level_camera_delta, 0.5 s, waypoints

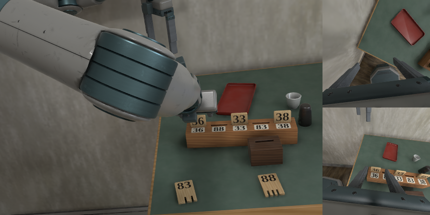R 18 535 933, 11 64 76, 99 0 -14, 64. L -62 463 1299, 0 100 0, 53 0 -85, 128. Camera 650, -7 48 88, 99 14 0

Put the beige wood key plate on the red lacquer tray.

R501527515500500500500 L500500500500500500500
